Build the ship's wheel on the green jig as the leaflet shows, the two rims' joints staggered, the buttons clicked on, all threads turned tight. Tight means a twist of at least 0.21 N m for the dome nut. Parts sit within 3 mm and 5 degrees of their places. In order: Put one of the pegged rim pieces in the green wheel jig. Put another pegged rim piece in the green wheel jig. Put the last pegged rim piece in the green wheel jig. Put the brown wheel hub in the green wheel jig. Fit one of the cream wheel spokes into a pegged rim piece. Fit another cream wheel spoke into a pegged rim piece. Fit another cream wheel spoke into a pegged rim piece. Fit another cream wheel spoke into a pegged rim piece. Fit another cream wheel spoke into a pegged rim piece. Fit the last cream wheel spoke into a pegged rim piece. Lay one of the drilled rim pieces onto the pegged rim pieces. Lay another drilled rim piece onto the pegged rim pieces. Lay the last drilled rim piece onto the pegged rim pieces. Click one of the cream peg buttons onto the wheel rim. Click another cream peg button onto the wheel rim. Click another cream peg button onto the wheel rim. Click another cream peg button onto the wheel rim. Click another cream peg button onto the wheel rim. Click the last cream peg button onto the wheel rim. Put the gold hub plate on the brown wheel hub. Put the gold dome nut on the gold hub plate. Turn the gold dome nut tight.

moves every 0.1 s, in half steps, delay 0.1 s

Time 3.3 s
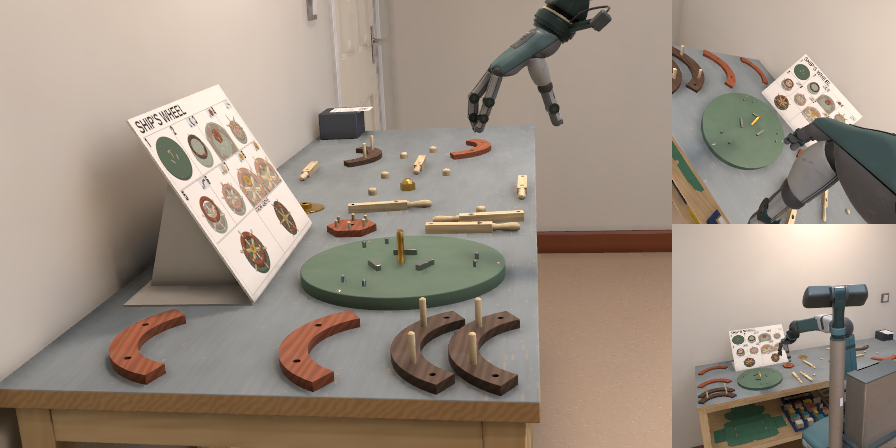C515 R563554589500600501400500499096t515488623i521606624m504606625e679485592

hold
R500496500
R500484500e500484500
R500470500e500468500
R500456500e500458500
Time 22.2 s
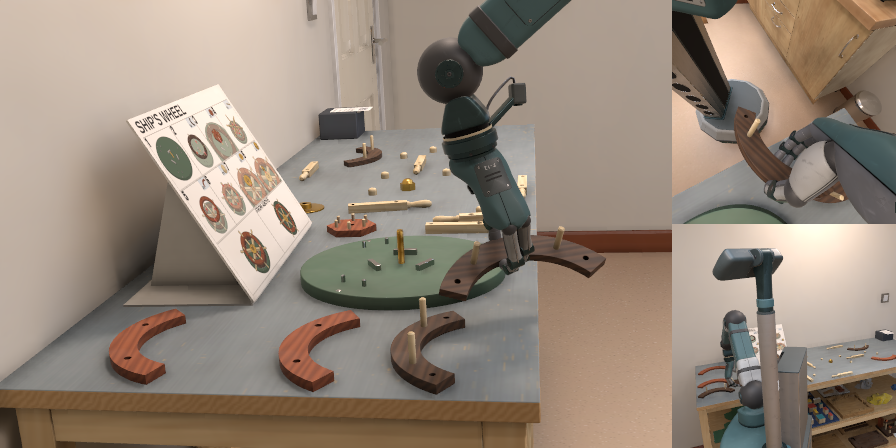C515 R545583523509582557523554419029t515523624i524567625m507568625e603477504

R526494553511562518500
R525494551511562518500
R525494551508560516500
R526494553508560516500
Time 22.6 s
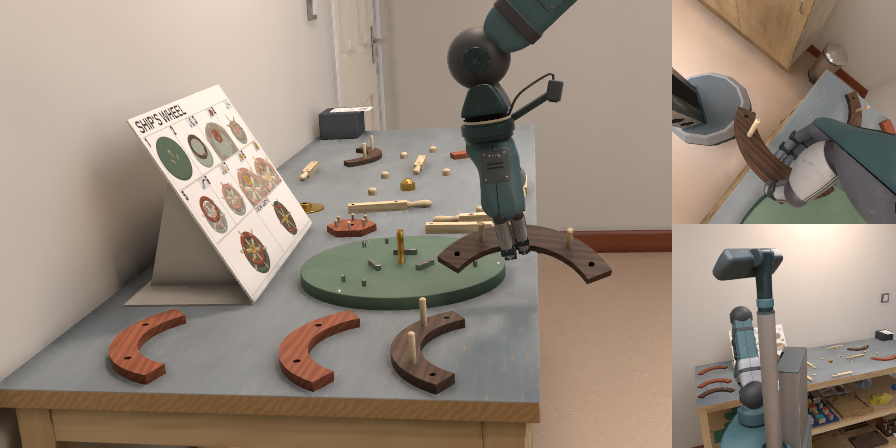C515 R551582534525579555479560423029t515523624i524567625m507568625e610472509

R524494554506560517500
R526494553506562517500
R526494555504562517500
R526494555505560519500
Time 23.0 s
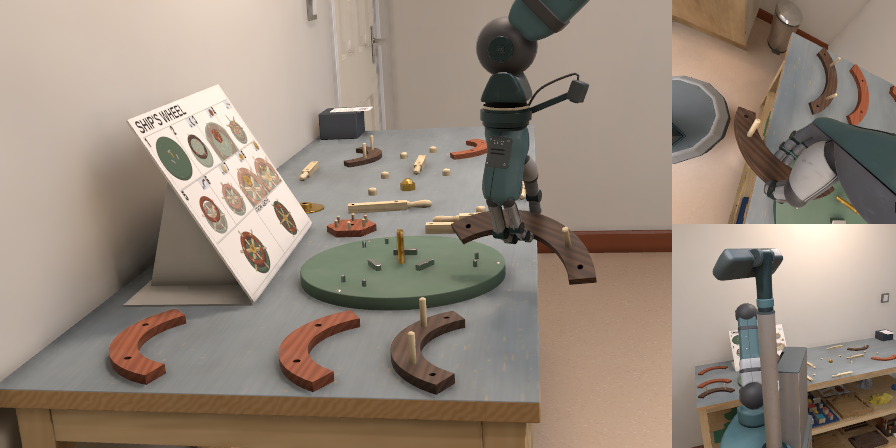C515 R557581546538581545441559444029t515523624i524567625m507568625e617468513

R528494555503560520500
R528494555503560520500
R529494557503560520500
R529494557501560520500
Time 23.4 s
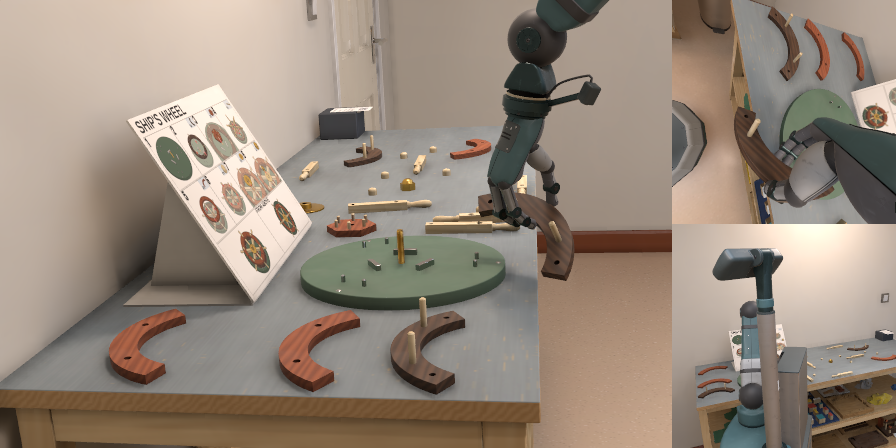C515 R563580556543586528416549479029t515523624i524567625m507568625e624466516

R531494556501560520500
R533494556502560522500
R533494558502560524500
R535494557500558525500
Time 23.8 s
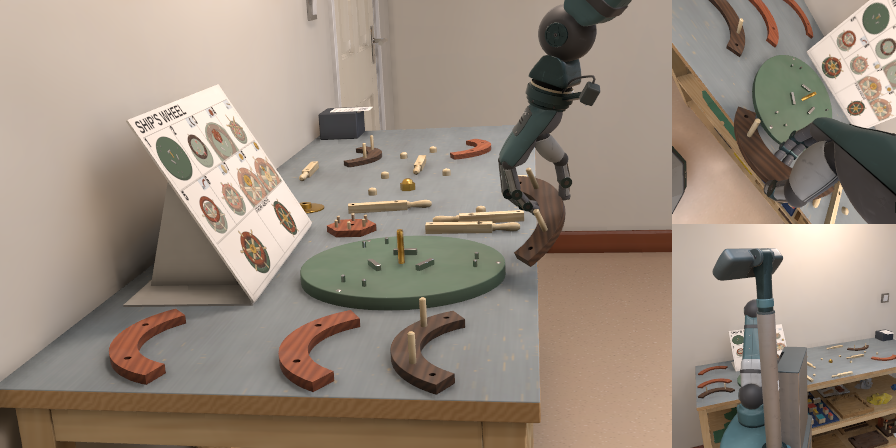C515 R569579567538592510408535519029t515523624i524567625m507568625e630463518

R535492557500558525500
R535494557501558527500
R537494557501558527500
R538494559499556529500
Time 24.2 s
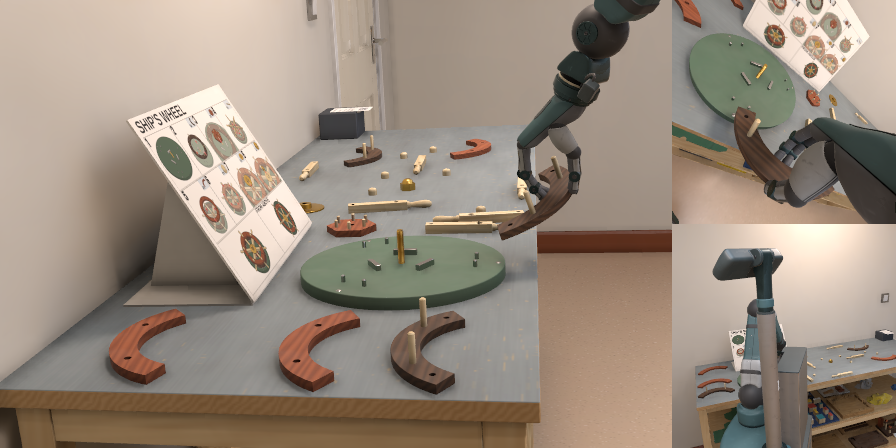C515 R575578579521598497420519557029t515523624i524567625m507568625e635462520

R537494557502556531500
R535496557502552531500
R520498561500542525500
R503498559501530518500
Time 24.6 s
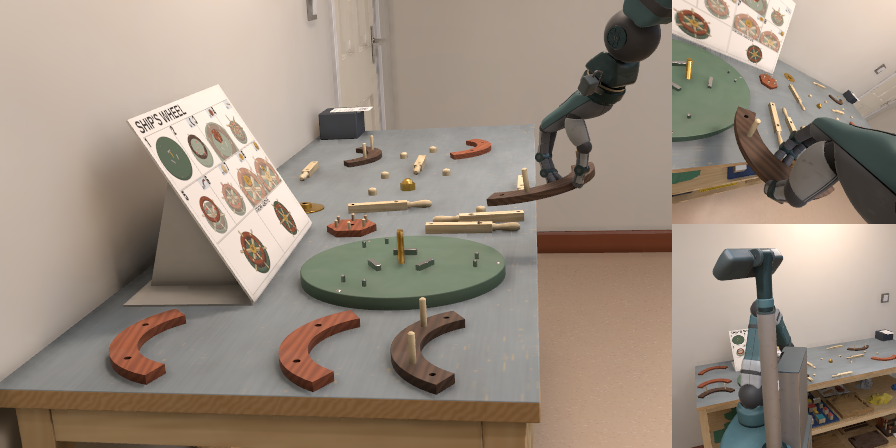C515 R581577590497600493447504585029t515523624i524567625m507568625e639461521

R497498538
R501500514500504502500
hold
hold
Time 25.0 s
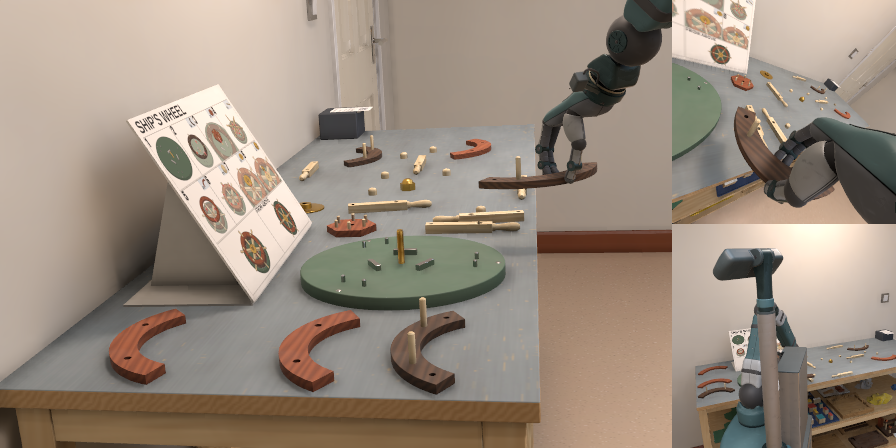C515 R581577598488599494459501591029t515523624i524567625m507568625e639463525

B500500502
B500500513
R500498498 B500500530
B500500545
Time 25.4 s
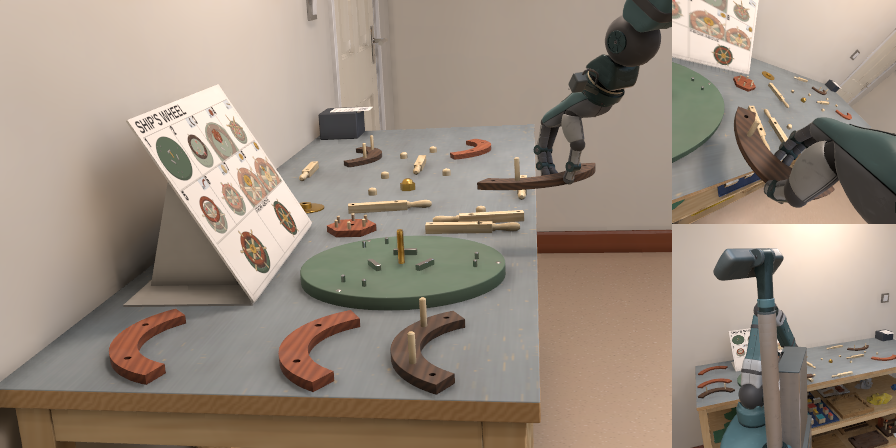C515 R579577596488599494457501590029t515523624i524567625m507568625e638463525

R498500499 B500500548
B500500539
B500500521
B504500506
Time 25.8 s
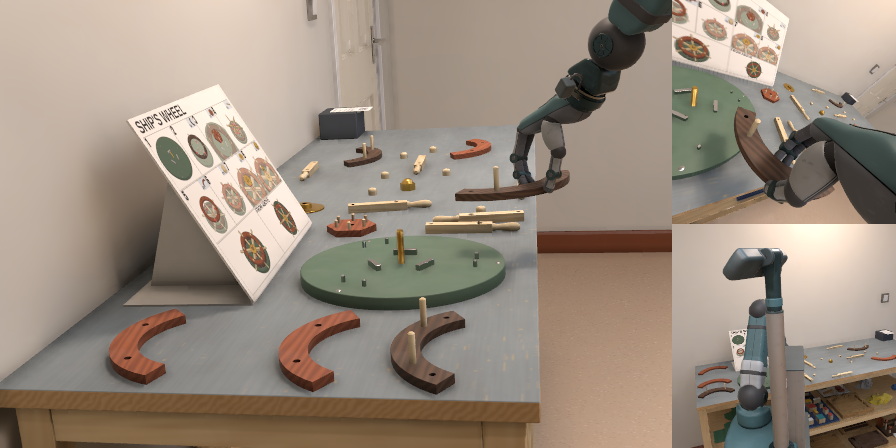C515 R568577584489599492446501584029t515523624i524567625m507568625e636463521

R502498501 B514500499
B526500498
B537500499
B546500499
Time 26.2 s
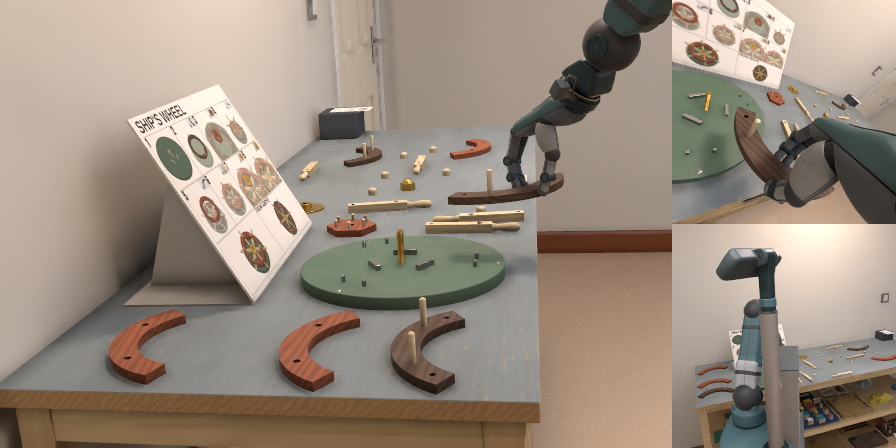C515 R564577578489599492446501584029t515523624i524567625m507568625e633463516

B555500499
B561500499
B566500500
B567500500
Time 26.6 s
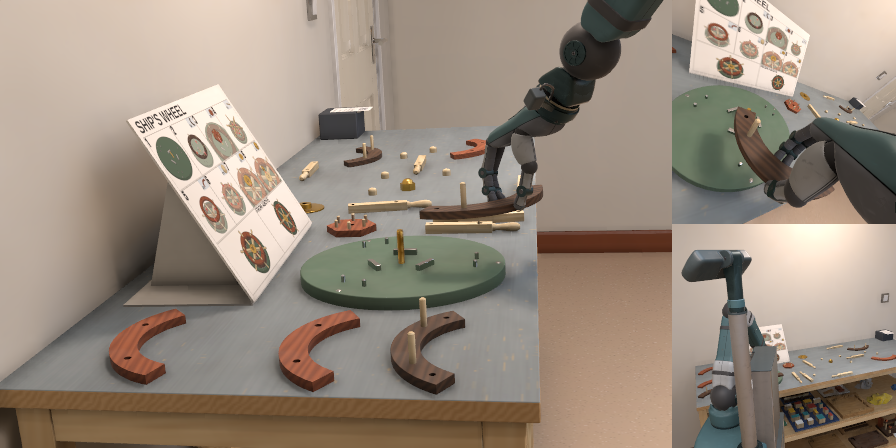C515 R551577558489599492446501584029t515523624i524567625m507568625e621463497

R500500500 B567500500
B565500500
B562500500
B556500500
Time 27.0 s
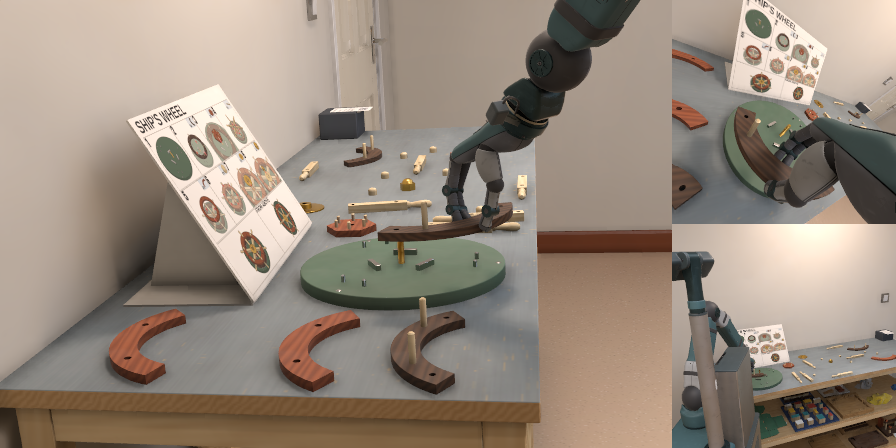C515 R536577535489599492446501584029t515523624i524567625m507568625e605463474

B547500500
B537500500
B526500500
B515500500
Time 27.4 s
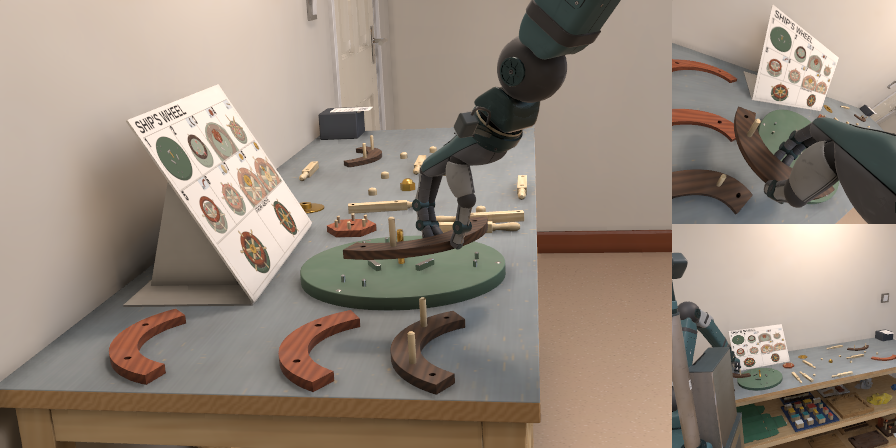C515 R524577518489599492446501584029t515523624i524567625m507568625e592463455

B505500496
B500500483
B499500465
R500500500 B500500453
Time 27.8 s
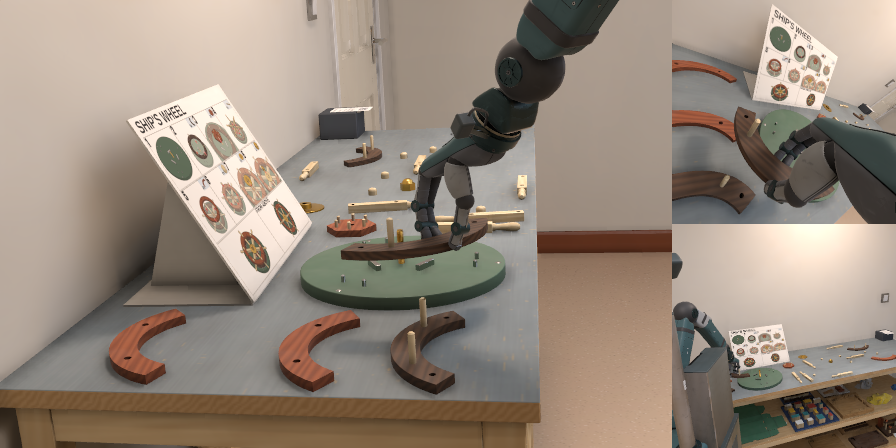C515 R526577521489599492448501586029t515523624i524567625m507568625e592463454

R500500500 B500500455
B500500468
hold
R500498498
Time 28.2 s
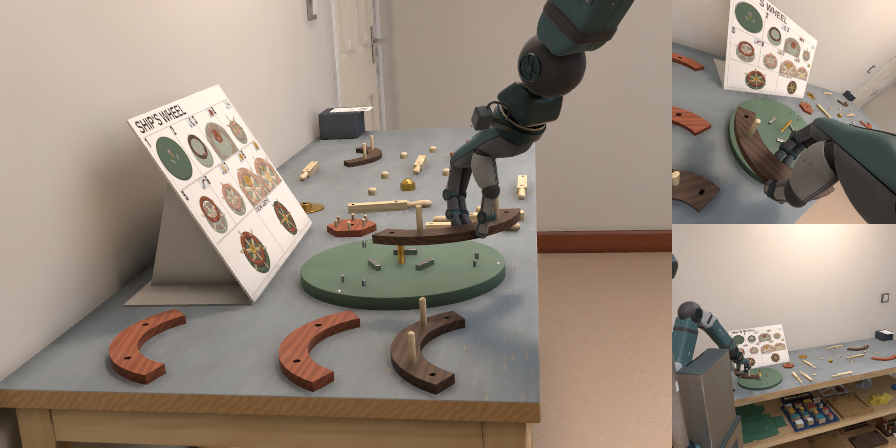C515 R536577532488599494459501591029t515523624i524567625m507568625e594463459

hold
R500500500
hold
hold
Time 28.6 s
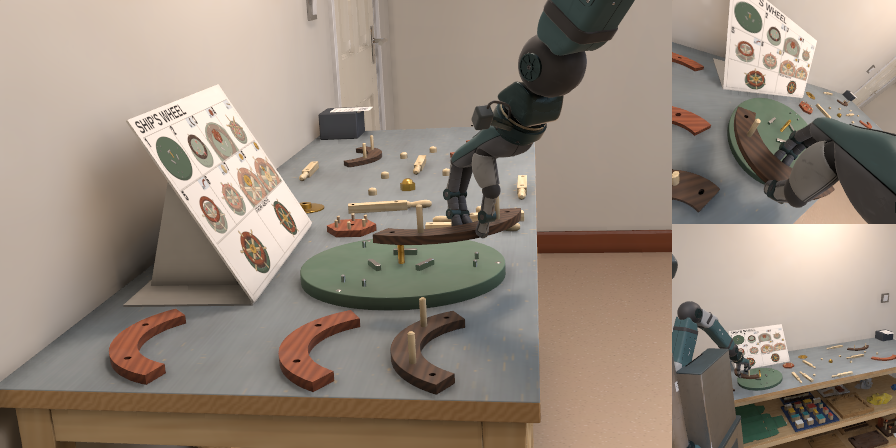C515 R536577531488599494458501591029t515523624i524567625m507568625e594463458

hold
R483524523500502502500t503522494m499490496
R464550544501502504500
R457560552501502504500
R464552546
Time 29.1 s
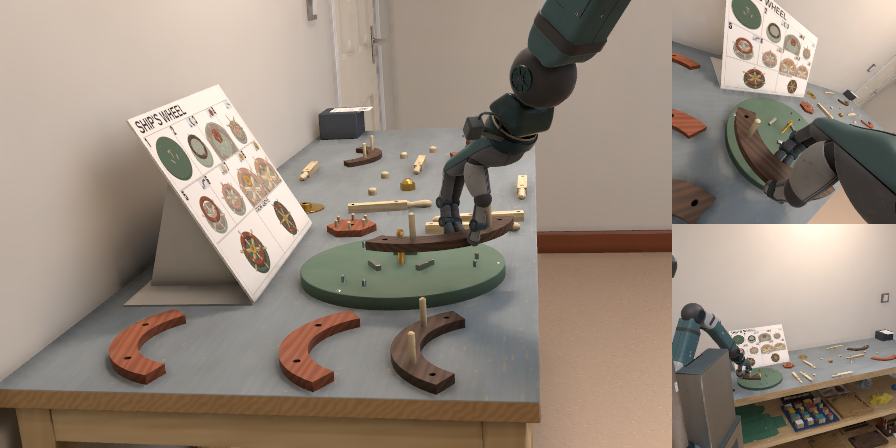C515 R532582536487599494459500591029t516523624i524567625m507567625e590467464

R477534531
R486522520500502502500
R493510512
R495506505
